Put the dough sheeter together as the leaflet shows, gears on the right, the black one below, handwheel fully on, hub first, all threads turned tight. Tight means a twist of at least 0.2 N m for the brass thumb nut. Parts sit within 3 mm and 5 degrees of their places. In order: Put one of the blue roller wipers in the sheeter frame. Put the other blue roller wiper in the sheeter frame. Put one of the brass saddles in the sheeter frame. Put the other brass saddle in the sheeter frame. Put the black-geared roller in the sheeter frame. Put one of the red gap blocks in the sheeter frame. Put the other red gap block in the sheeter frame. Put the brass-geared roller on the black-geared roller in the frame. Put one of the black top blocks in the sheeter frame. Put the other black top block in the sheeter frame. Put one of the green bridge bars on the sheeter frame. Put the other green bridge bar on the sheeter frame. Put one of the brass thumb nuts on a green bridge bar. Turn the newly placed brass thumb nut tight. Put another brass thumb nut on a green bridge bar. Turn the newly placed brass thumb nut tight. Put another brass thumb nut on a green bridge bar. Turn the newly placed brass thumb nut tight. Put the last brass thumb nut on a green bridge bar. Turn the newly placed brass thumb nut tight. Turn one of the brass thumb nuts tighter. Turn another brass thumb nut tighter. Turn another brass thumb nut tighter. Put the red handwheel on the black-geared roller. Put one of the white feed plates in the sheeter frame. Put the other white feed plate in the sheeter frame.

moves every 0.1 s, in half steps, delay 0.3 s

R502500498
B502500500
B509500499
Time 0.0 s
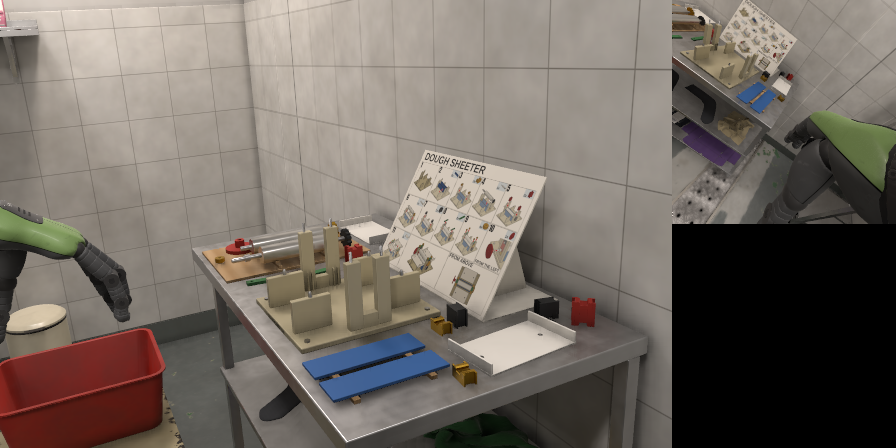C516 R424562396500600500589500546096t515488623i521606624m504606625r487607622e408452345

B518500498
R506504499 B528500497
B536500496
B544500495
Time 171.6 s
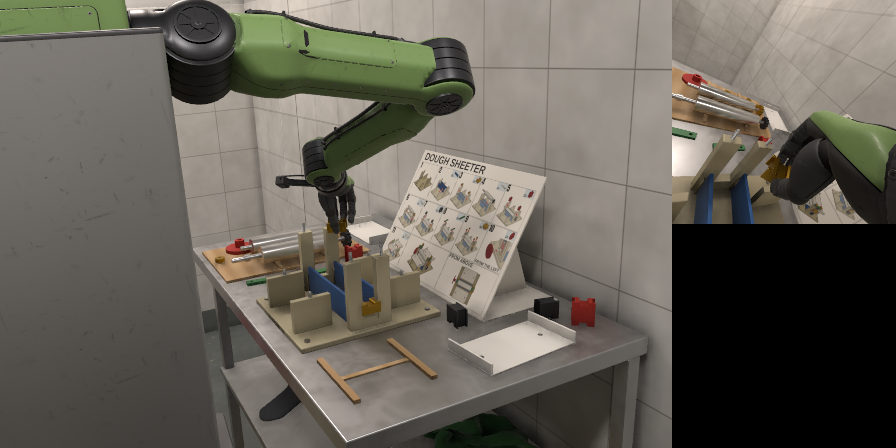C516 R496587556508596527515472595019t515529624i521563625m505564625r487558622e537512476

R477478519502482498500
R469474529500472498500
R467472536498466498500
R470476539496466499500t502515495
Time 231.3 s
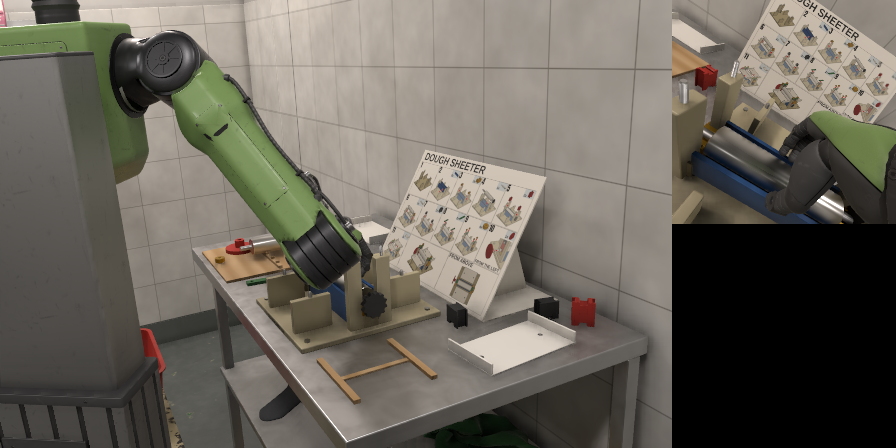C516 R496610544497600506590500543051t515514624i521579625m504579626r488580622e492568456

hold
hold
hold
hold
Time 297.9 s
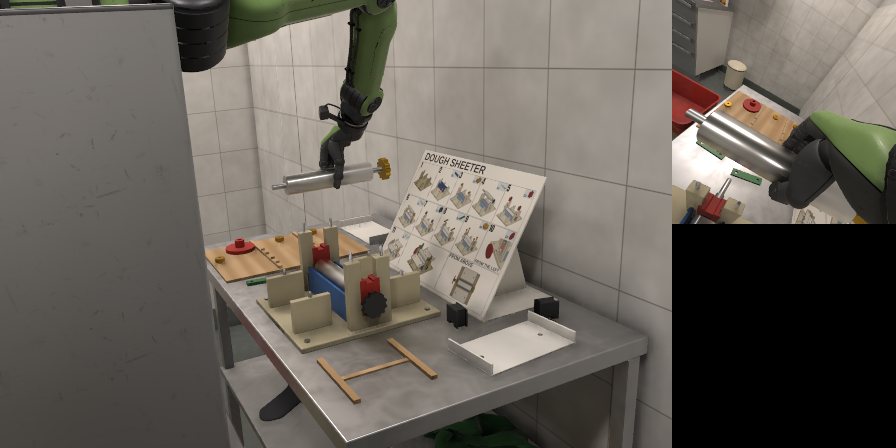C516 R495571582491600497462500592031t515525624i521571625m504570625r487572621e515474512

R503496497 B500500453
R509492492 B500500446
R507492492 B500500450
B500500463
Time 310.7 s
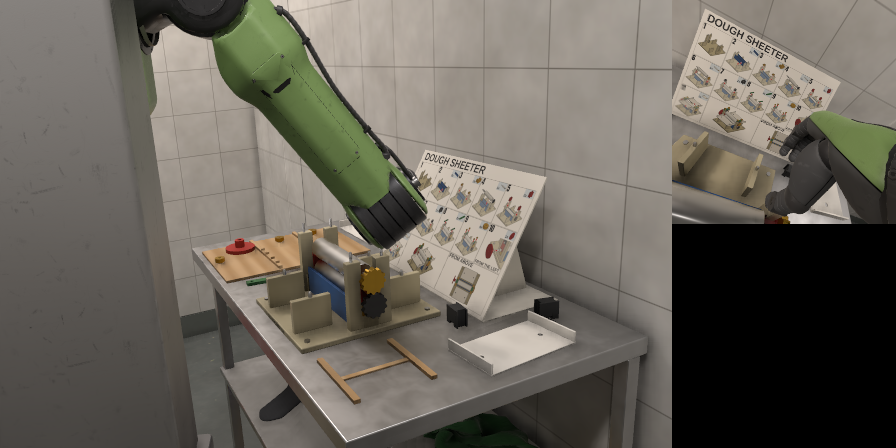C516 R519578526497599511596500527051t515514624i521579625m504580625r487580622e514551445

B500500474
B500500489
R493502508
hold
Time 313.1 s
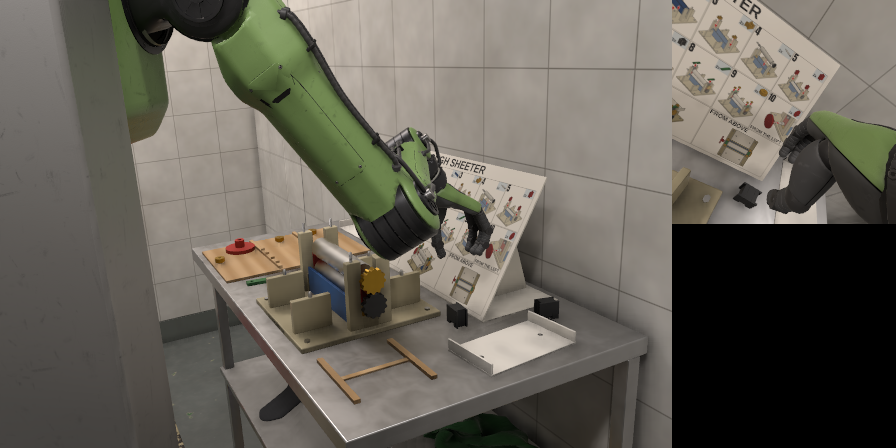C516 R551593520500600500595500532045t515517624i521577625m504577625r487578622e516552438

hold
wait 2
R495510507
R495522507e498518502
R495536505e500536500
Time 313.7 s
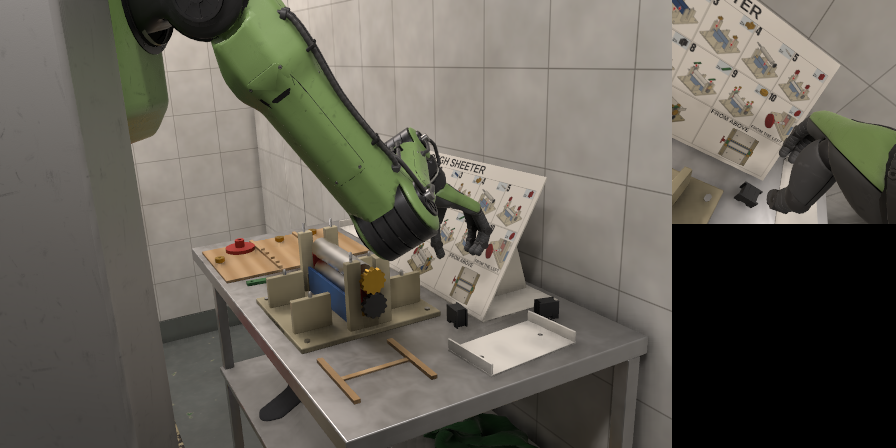C516 R551593520500600500595500532045t515517624i521577625m504577625r487578622e516552438

R495548505e500544500
R495556505e496544501
R493558506e496546501
R493552506e498544500
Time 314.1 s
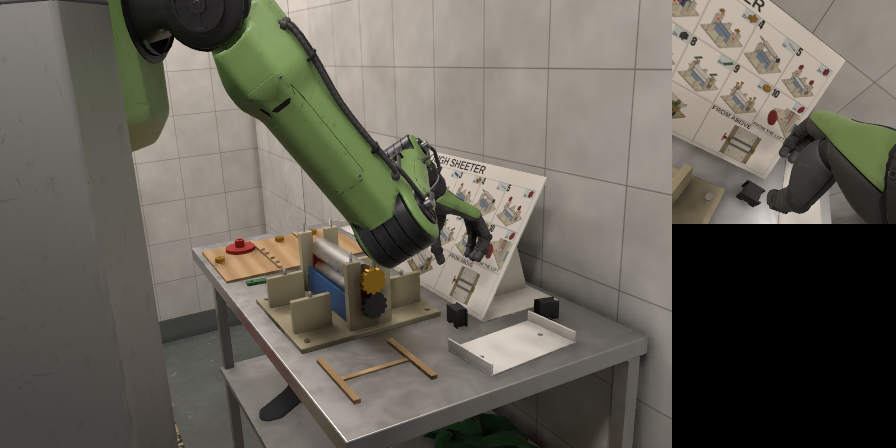C516 R551597520500600500595500532045t515517624i521577625m504577625r487578622e516556438

R493546506e500544500
R495534505e502542502
R495518505e502524502
hold
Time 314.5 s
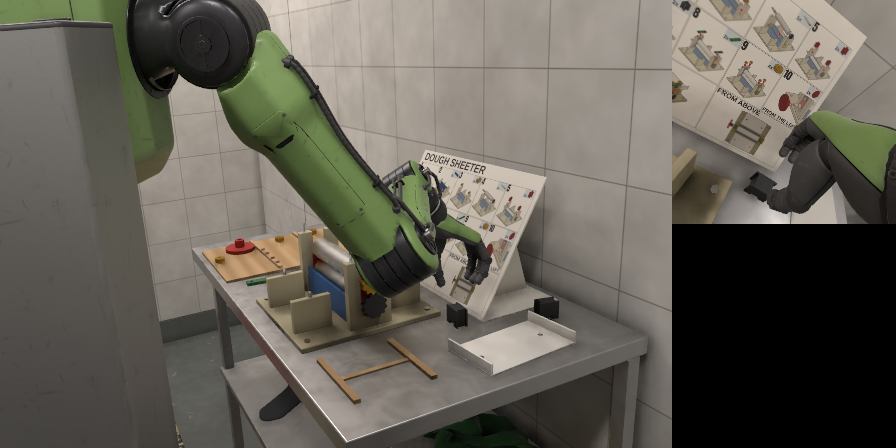C516 R551608520499600500595501532045t515517624i521577625m504577625r487578622e515566438

hold
hold
hold
R498506502
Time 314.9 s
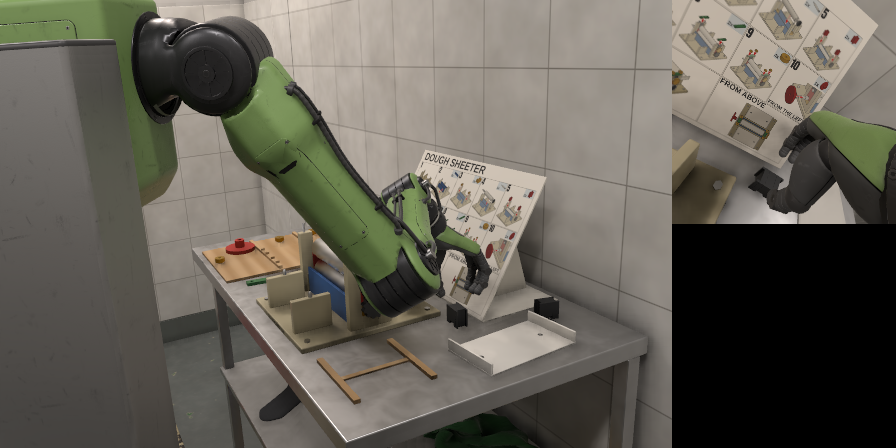C516 R551612520500600500595500532045t515517624i521577625m504577625r487578622e516571439

R500506502
hold
hold
hold
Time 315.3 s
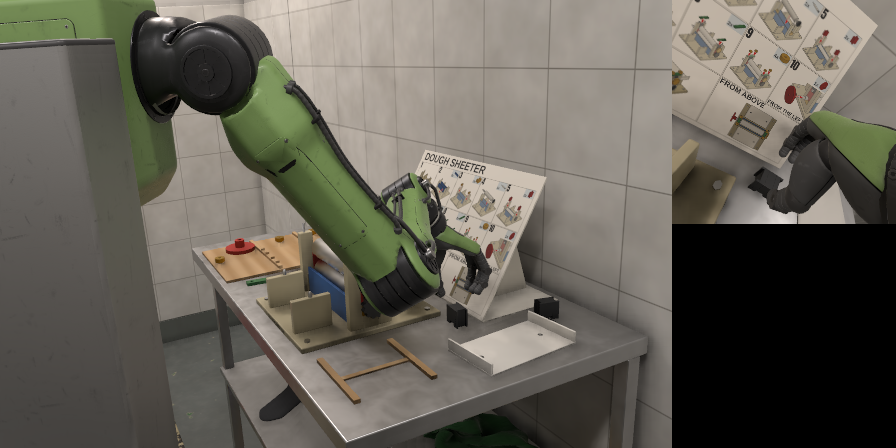C516 R551612520500600500595500532045t515517624i521577625m504577625r487578622e516571438

R495508505498500500500
R495522505e500518502
R495538505e500536500
R495546505e500544498
R495540505e500542500
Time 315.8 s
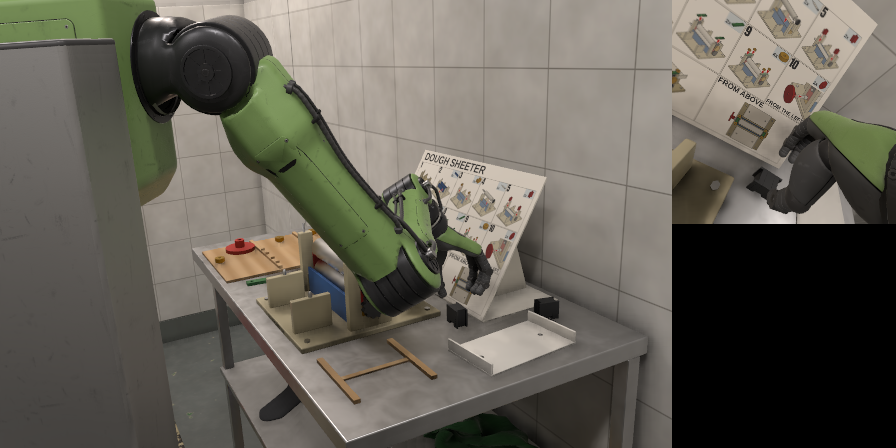C516 R551613520500600500595500532045t515517624i521577625m504577625r487578622e516572438

R495528505e500528500
Re500512500
hold
hold
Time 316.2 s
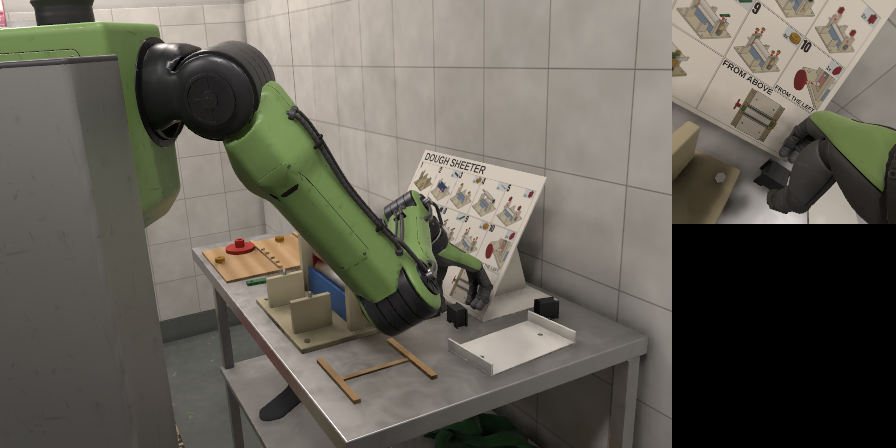C516 R551621519500600499595500532045t515517624i521577625m504577625r487578622e516579438

hold
Rt500502500i500498500m500498500r500497500
Rt500511500i500490500m500489500r500489500
Rt500512500i500488500m500488500r500487500
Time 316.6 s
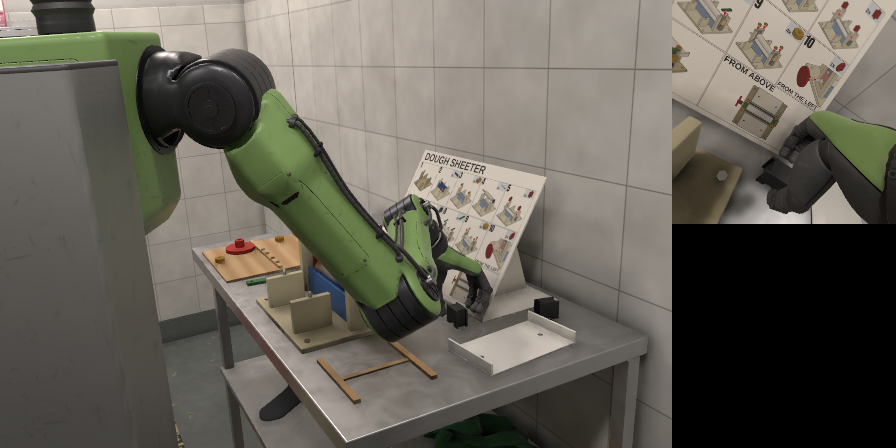C516 R551622520500600500595500532045t515517624i521577625m504577625r487578622e516580439

Rt500510500i500488500m500489500r500488500
Rt500502500i500495500m500495500
Ri500497500m500497500
Rt501505499i500498499m500499499r500497500
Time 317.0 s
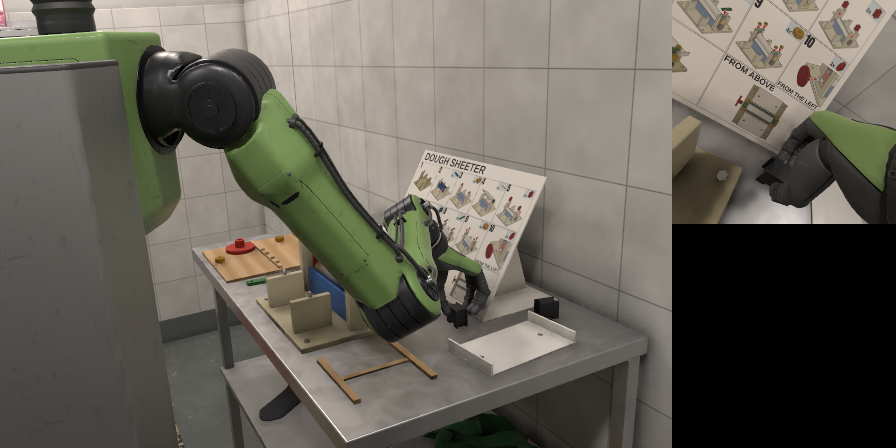C516 R551622520500600500595500532025t515527624i521567625m504566625r487567622e516581438

Rt502513497i500494498m500498499
Rt502520494i499491497m501496498
Rt502517494
Rt501518495i499488497m500493498r500498500
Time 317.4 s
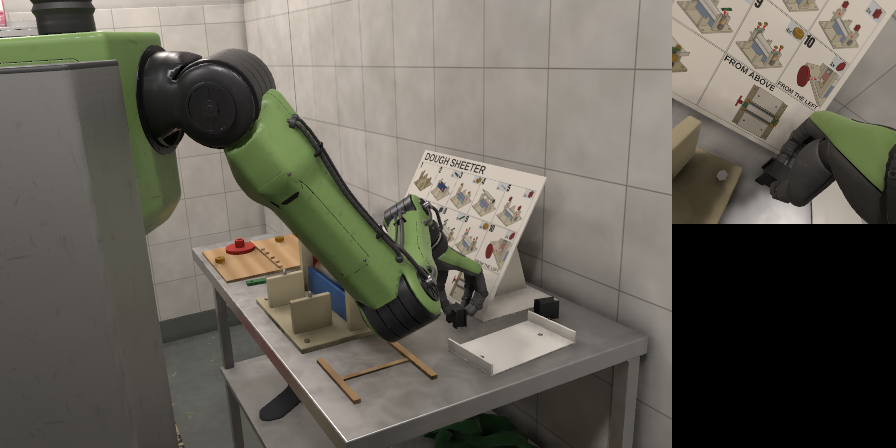C516 R551622520500600500595500532021t515528624i521563625m504564625r487561622e516581439

Rt501516495
hold
hold
R495496505
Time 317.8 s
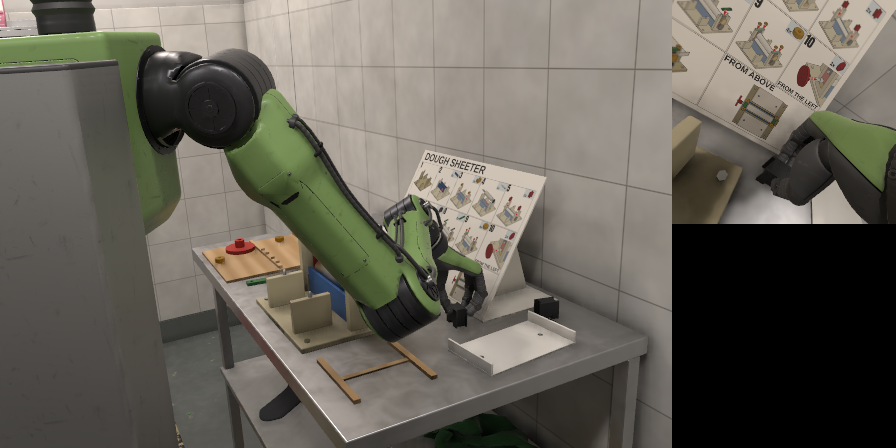C516 R551622520500600500595500532019t515530624i520564625m504564625r487559622e516581438

R495482505t501515496i500490497m501494498e500482500
R495468505t501514496e500464498
R497464505t501513496m501495498e500458498
R495474503i500491497e500470498
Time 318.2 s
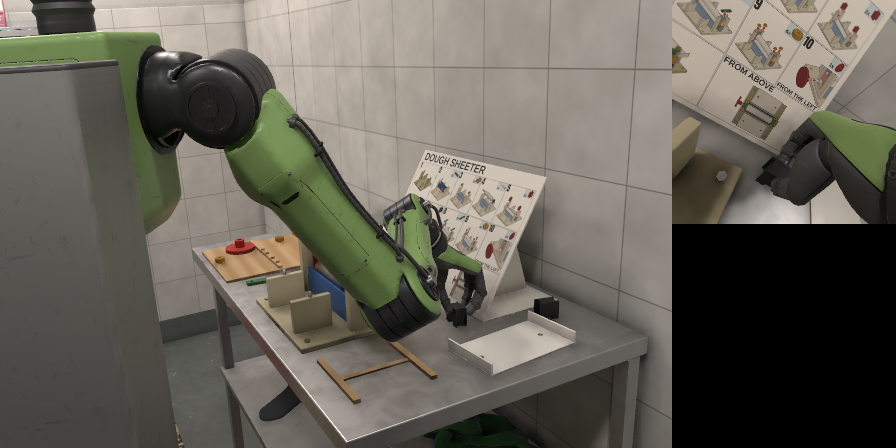C516 R551620520500600499595500532019t515530624i521563626m504563625r487558622e516579439

hold
hold
Rt501514496
hold
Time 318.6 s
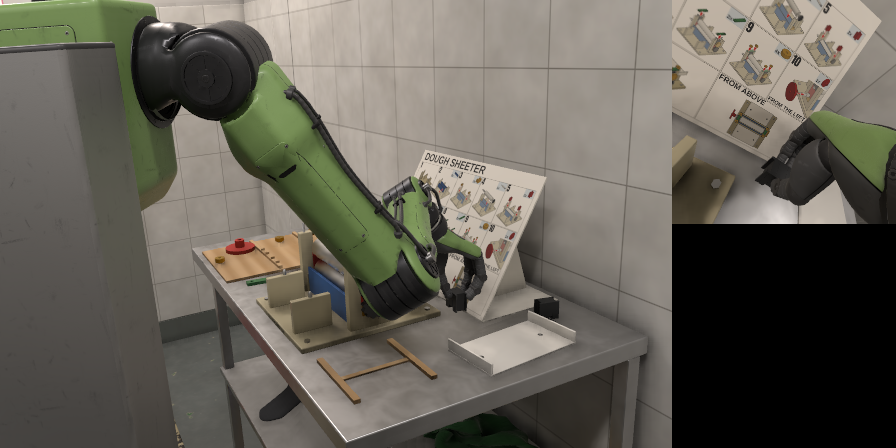C516 R551614519500600500595500532019t515530624i521563625m504563625r487558622e516572438

Rt501515496i499490497m500494498
R495500505502498498500
R495494503503492495500
R493488497506486491500
R490478492512480487500
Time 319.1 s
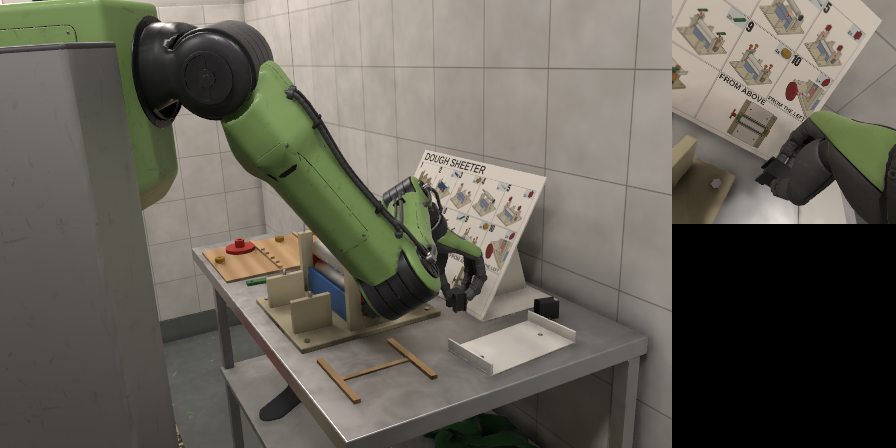C516 R551614519500600500595500532019t515530624i521563625m504563625r487558622e516573438

R486470493513474485500
R482468492513470483500
R478470492513470485500t501514496i500491497m500495498
R476470493512470487500
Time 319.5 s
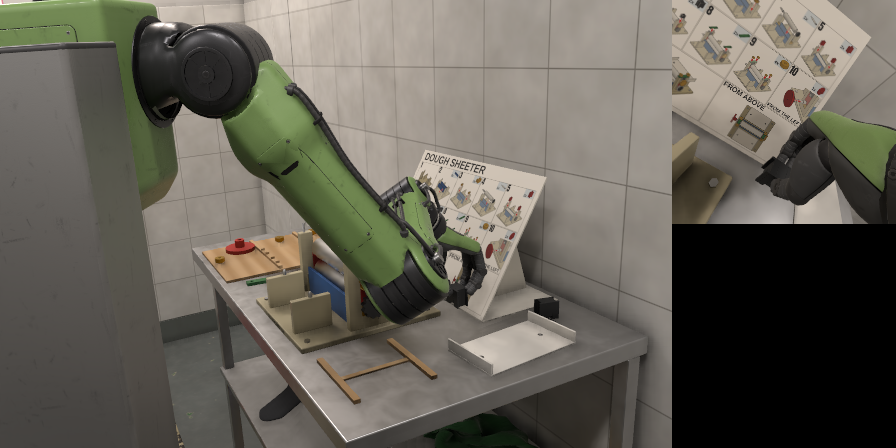C516 R551610518506600505591492541019t515530624i521563625m504563625r487558622e518571432

R474470491510468488500
R470472492510466488500
R468474493508466490500
R469476496507466492500
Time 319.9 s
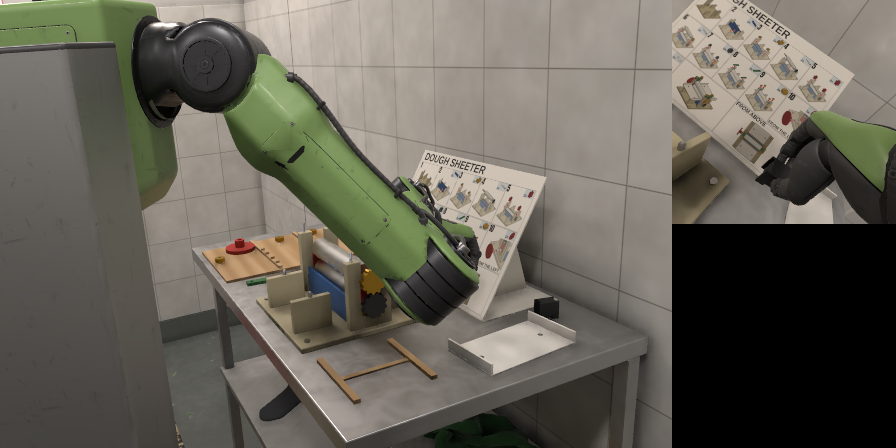C516 R548602516515597517578477559019t515530624i521563625m504563625r487558622e525565419

R471478498505466493500
R474476502503466493500
R475476505501466494500
R475478509499464494500
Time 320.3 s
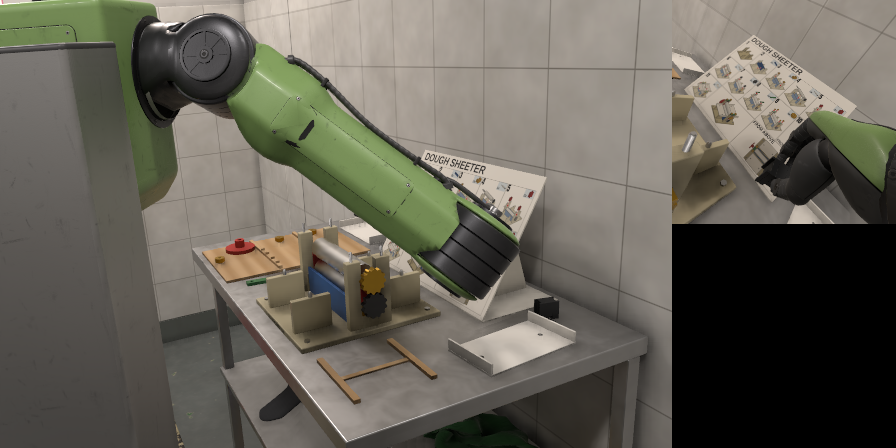C516 R541595515517594529555466577019t515530624i521563625m504563625r487558622e536549409

R478478513497464495500
R479476517497466495500
R478474521495466495500
R477472525493464495500
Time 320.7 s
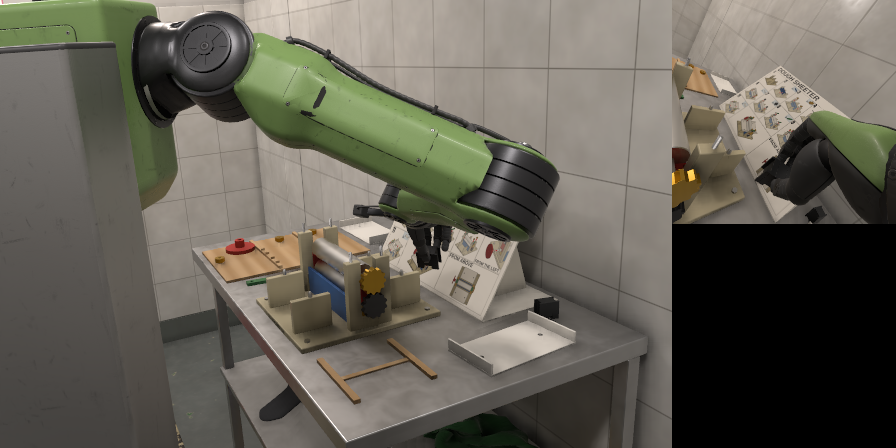C516 R537590515514593533534464587019t515530624i521563625m504563625r487558622e544535410

R473470528491464496500
R468466531489466496500
R462466531487468497500
R452470525485468497500
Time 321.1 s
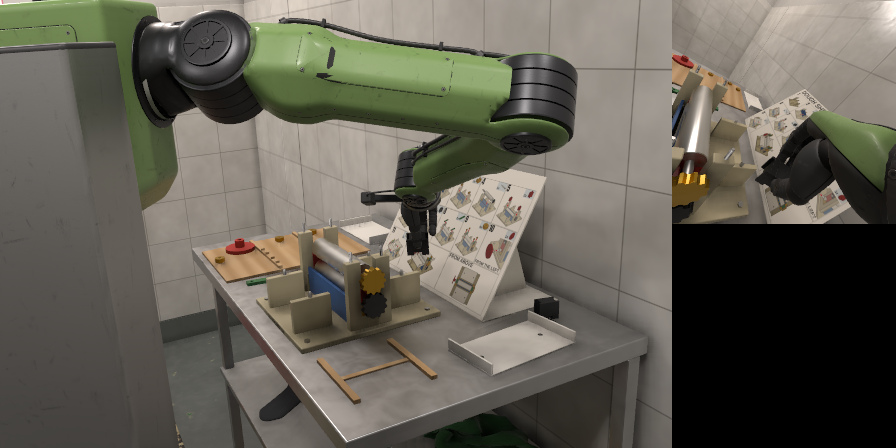C516 R532584518509594533508467594019t515530624i521563625m504563625r487558622e551514419

R444476516484468499500
R440488505480470500500
R440500494477472499500
R450512488479476498500
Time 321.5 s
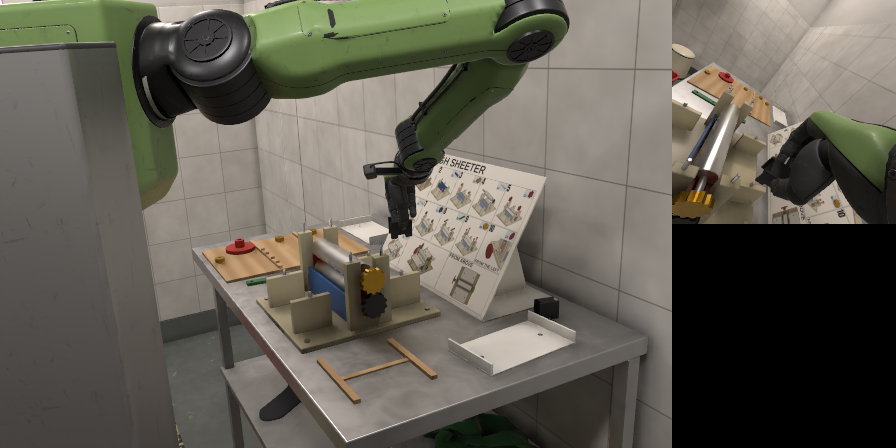C516 R524576523504597525483476596019t515530624i521563625m504563625r487558622e552490436

R463518488482482500500
R475518489486488501500
R484516491490492500500
R489510496494496499500
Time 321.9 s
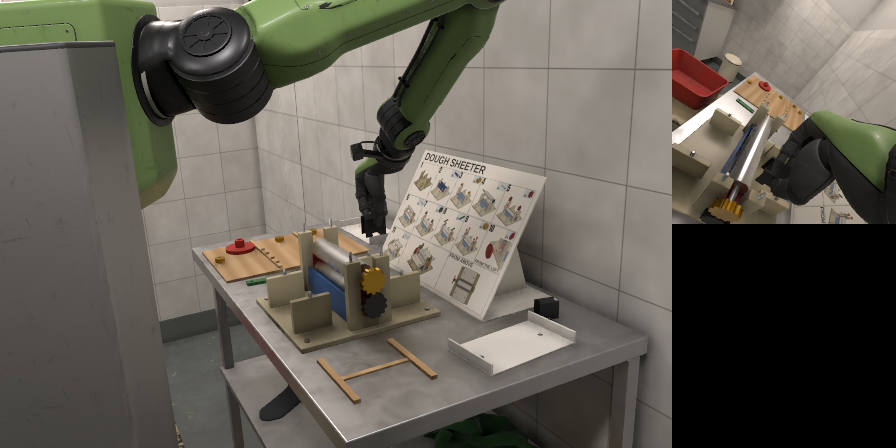C516 R512575521501600510463491593019t515530624i521563625m504563625r487558622e545476452

hold
hold
hold
hold
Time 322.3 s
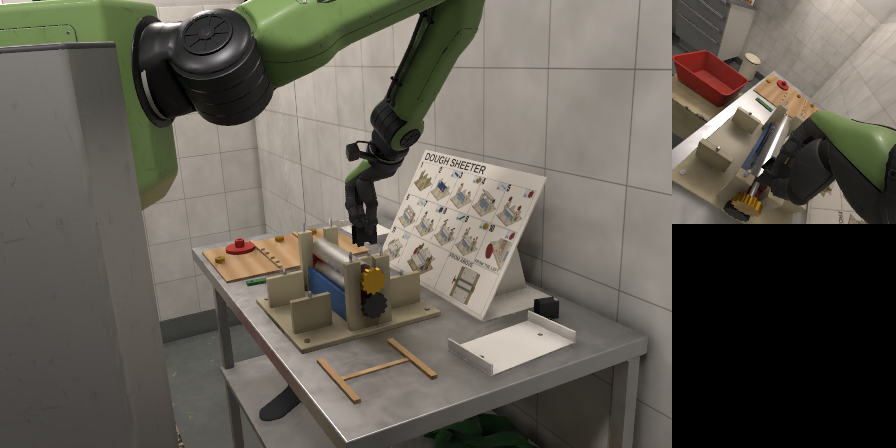C516 R508578517500600501457499590019t515530624i521563625m504563625r487558622e542473458

hold
R499504506
hold
hold
hold
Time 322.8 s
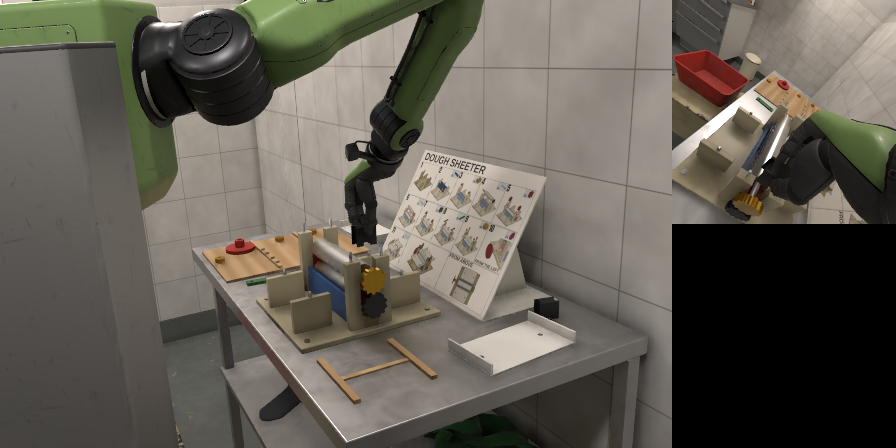C516 R509578518500600501457499590019t515530624i521563625m504563625r487558622e542473458

hold
R497502507500498500500
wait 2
R497504505
hold
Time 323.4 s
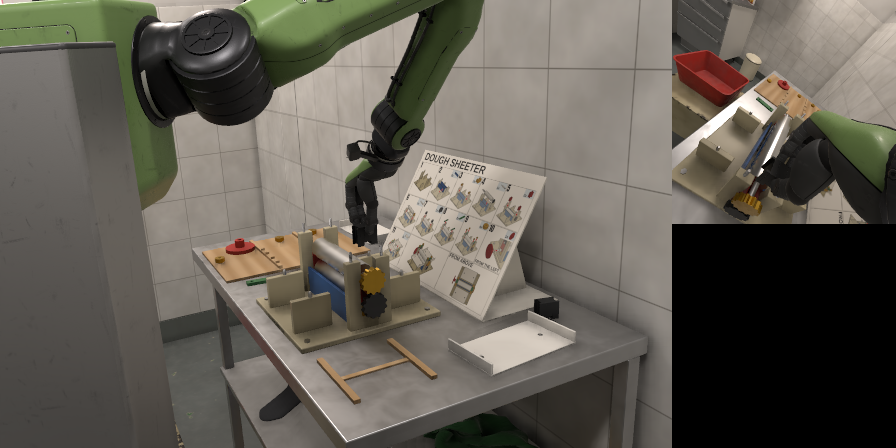C516 R509578518500600502456499590019t515530624i521563625m504563625r487558622e542473458

R497506505
R497514505e502512500
R497530505e502528500
R497542505e502540500
R495544507e502542500
R495534507e500534500
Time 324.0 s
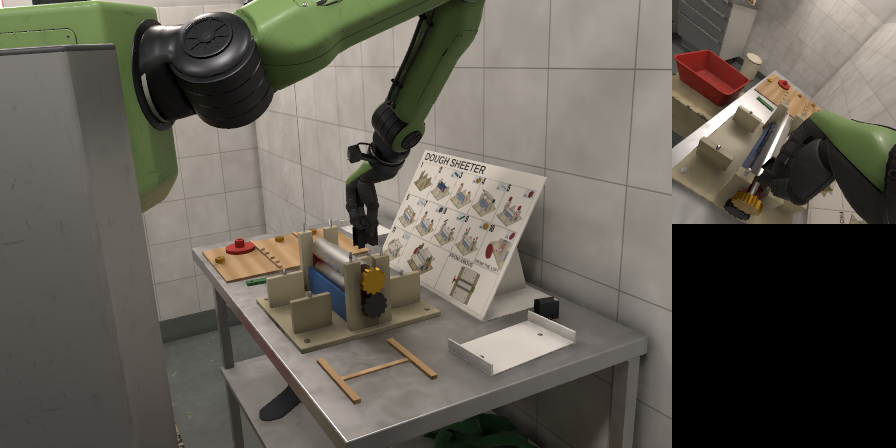C516 R509579518500600501456499590019t515530624i521563625m504563625r487558622e543474457

R495518505
hold
hold
hold
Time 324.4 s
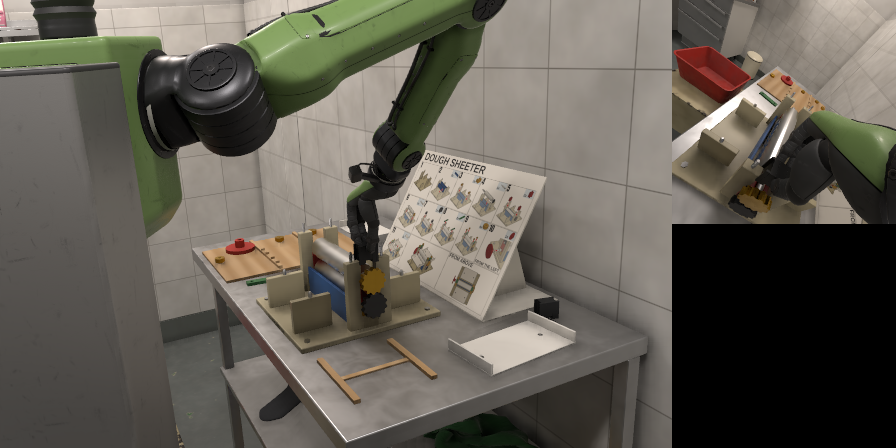C516 R509587518500600501456499590019t515530624i521563625m504563625r487558622e542482458

hold
hold
R497514505e502512500
R497528505m500494497e502526500
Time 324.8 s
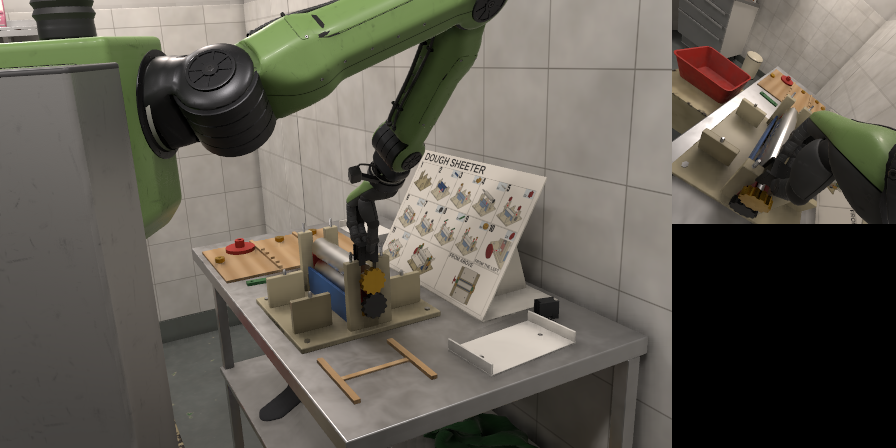C516 R509587518500600502456499590019t515530624i521563625m504563625r487558622e543482458

R497538505e502538498
R497538507e502536498
R497526505t501515495e502526500
Rt501516495i499490497r501497499
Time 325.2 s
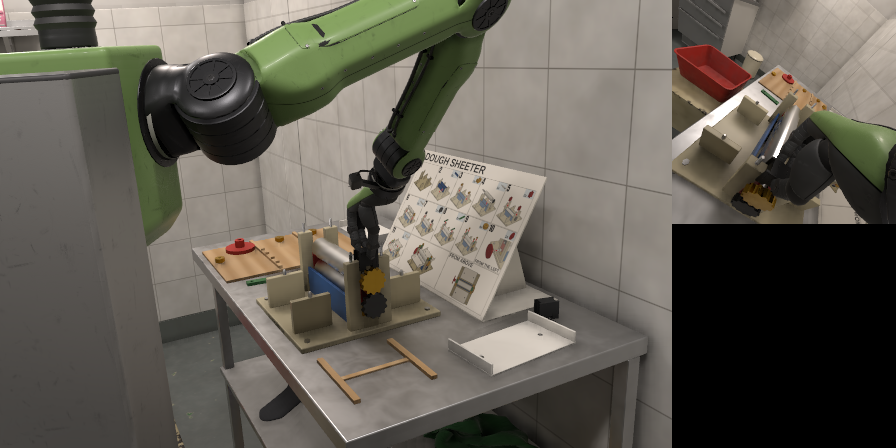C516 R509592518500600501456499590019t515530624i521563625m504563625r487558622e543487457

R497506503
Rt501517495m501494498
hold
hold
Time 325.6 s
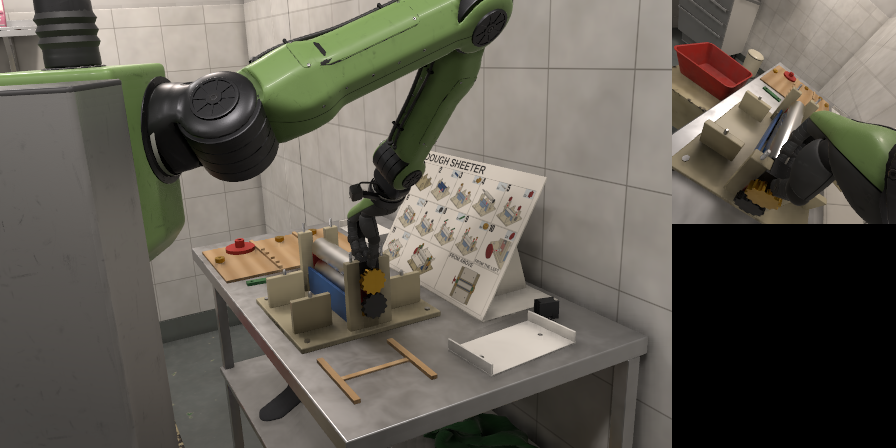C516 R509594518500600502456499590019t515530624i521563625m504563625r487559622e542489458

Rt500510497i500494498m500496498r500498499
Rt500501500i500499500m500499500r500499500
Rt500499500i500501500m500501500r500502500
Rt500497500i500503500m500503500r500503500
Rt500496500i500504500m500504500r500504500
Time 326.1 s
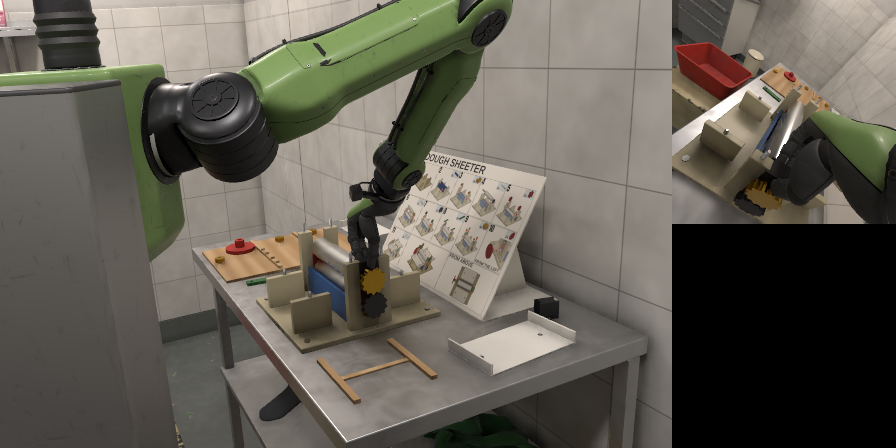C516 R509594518500600501456499590019t515529624i521563625m504563625r487559622e542490458

Rt500493500i500507500m500506500r500509500
Rt500492501i500505500r500511500
Rt500492501m500503500
Rt500493501
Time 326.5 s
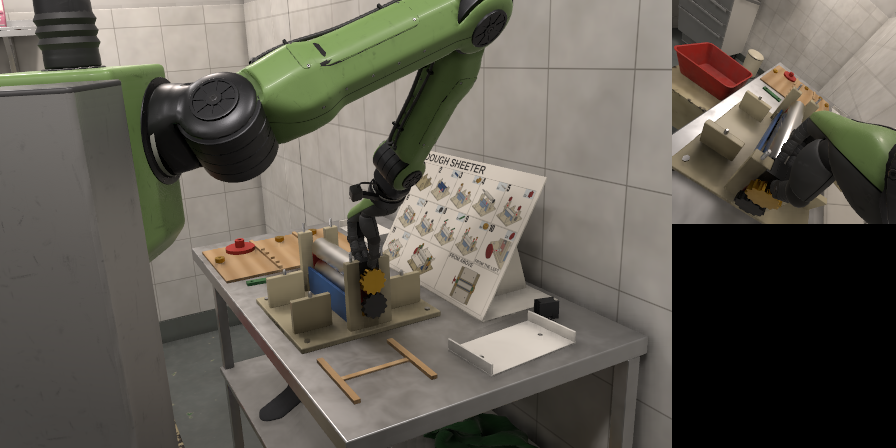C516 R509594518500600501456499590025t515527623i521567626m504567625r487563622e542490458

Rr500501499
hold
Rt500502500
hold
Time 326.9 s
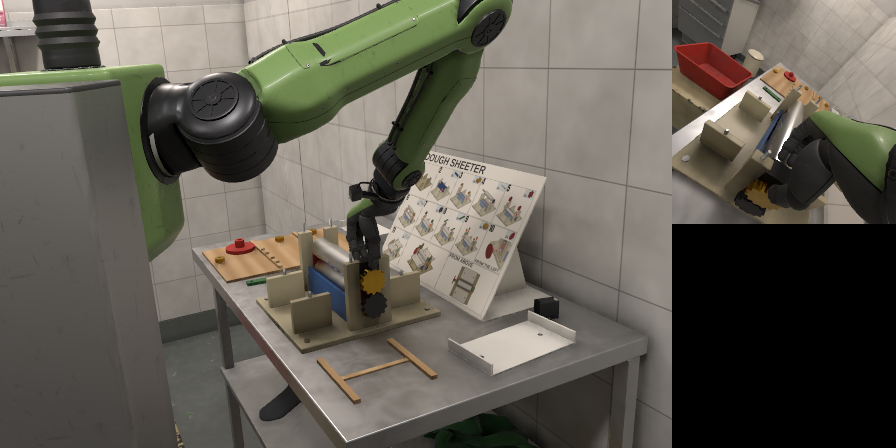C516 R509595518500600501456499590037t515519624i521571625m504571625r487572622e542490458

Rt500503500
Rt500503500
R497500505
R497488505t500502500e502486500
R497472505e502472498
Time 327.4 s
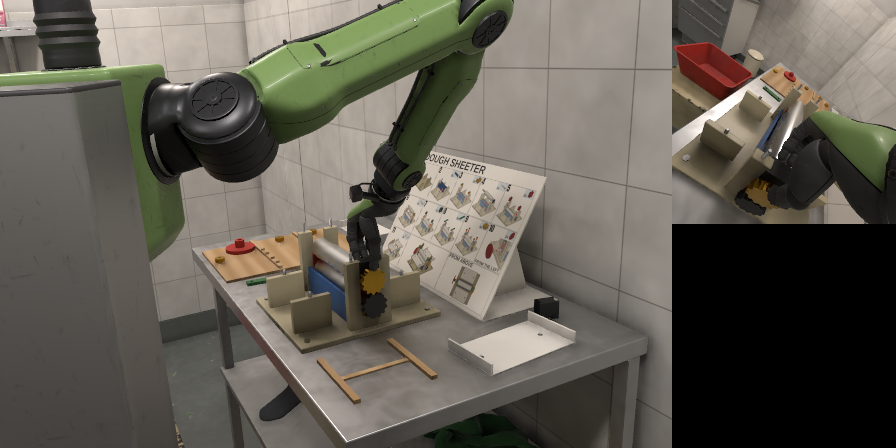C516 R509595518500600502456499590035t515521624i521571625m504571625r487572621e543490457

R497458503t500499500e503462495
R497450503t500499500e503458495
R498450502e503458495
R500454502e503460497
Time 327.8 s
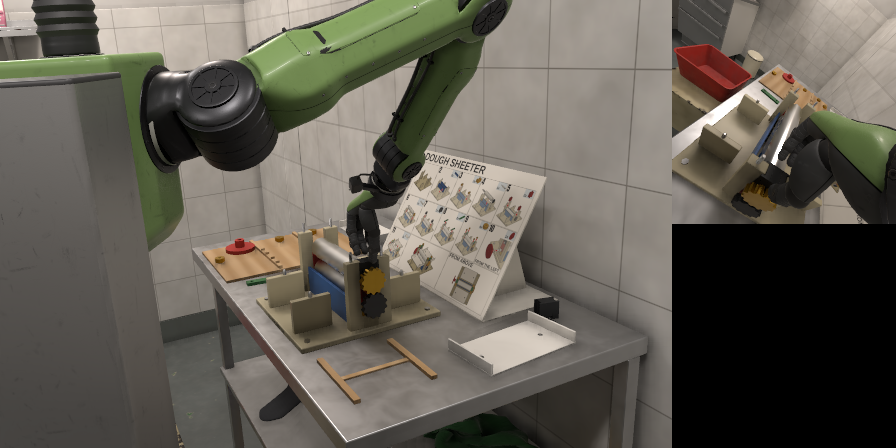C516 R509590518500600502456499590033t515523624i521571625m504571625r487572621e542486458

R500460502e502462498
R500470500e502464502
R498488500
hold
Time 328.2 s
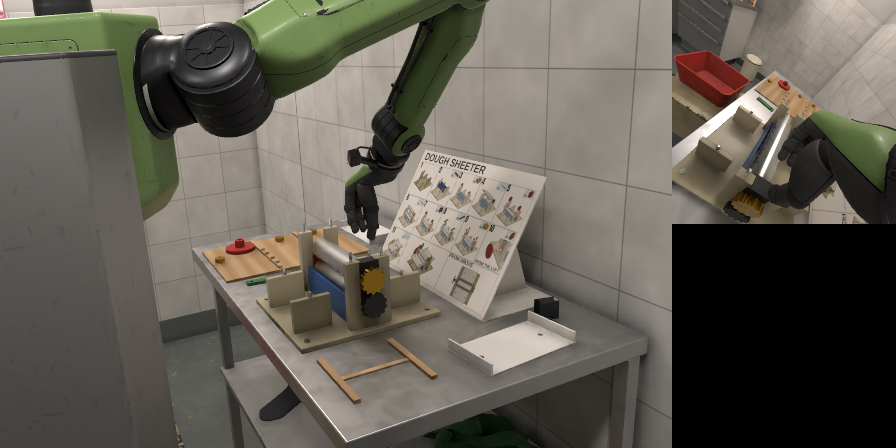C516 R509578518500600502456498590034t515522624i521571625m504571625r487572621e542473457

hold
hold
hold
hold
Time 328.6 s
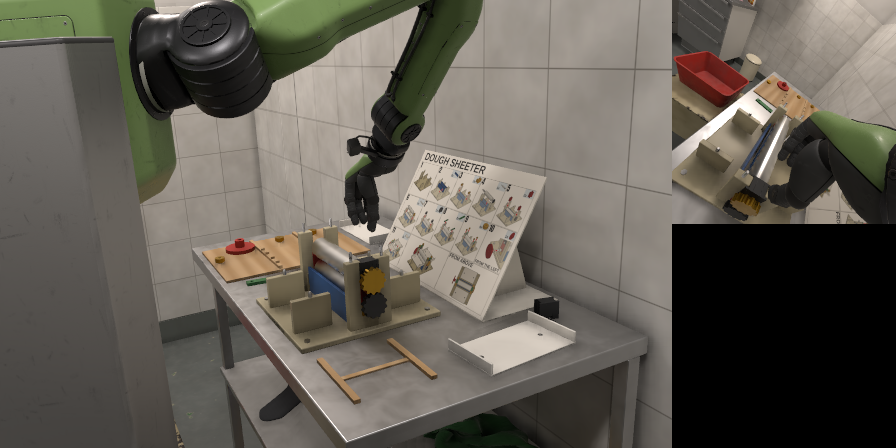C516 R509576518500600502456499590034t515522624i521571625m504571625r487572621e543471457

B500500508
B500500523
R495502507 B500500540
B500500554
B500500563
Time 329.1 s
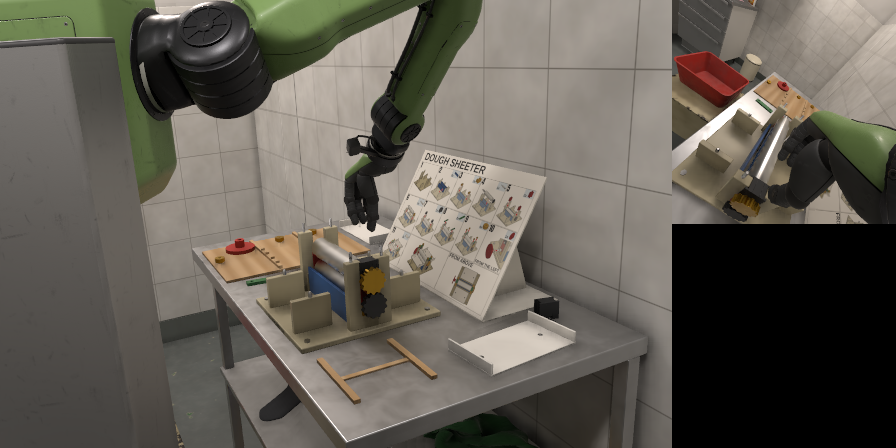C516 R508576519500600502455498589034t515522624i521571625m504571625r487572621e541471461

R493504506500500498500 B500500567
B500500565
B500500558
B500500547
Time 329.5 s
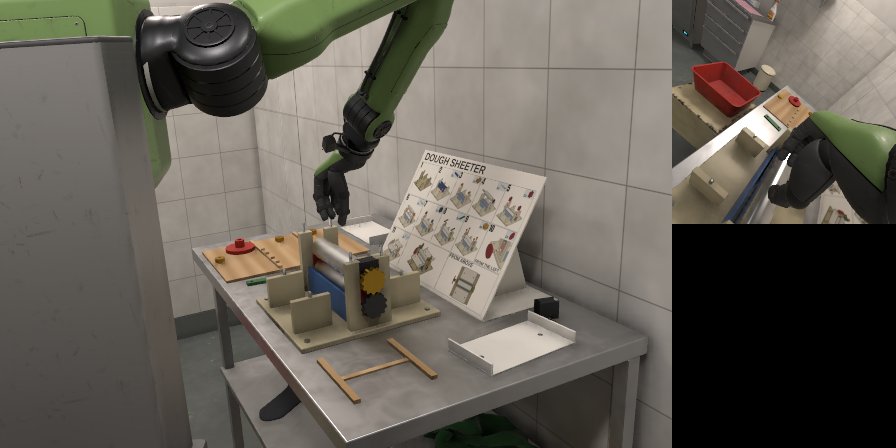C516 R489576532500600502441499580034t515522624i521571625m504571625r487572621e532471482

R500502502 B500500533
B500500516
R504502501
hold
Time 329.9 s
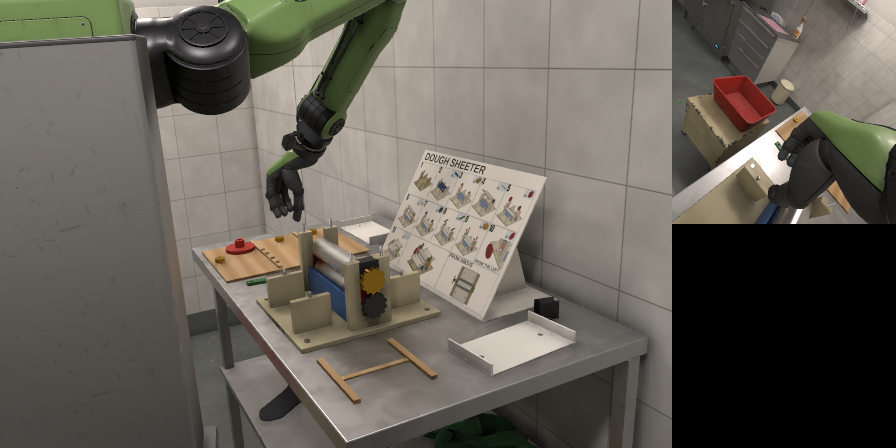C516 R470576541500600502429499570034t515522624i521571625m504571625r487572621e523471495

hold
hold
hold
hold
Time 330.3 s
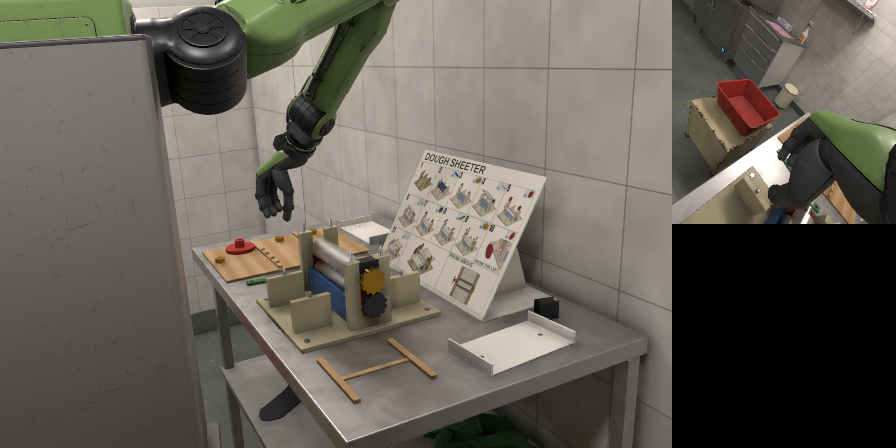C516 R467576543500600502427499568034t515522624i521571625m504571625r487572621e521471498

R521514514497502503500t500499500i500502500m500502500r500501500
R546526525493506504500t500498500i500503500m500503500r500502500
R570534530491508506500t500498500
R584536531489510506500
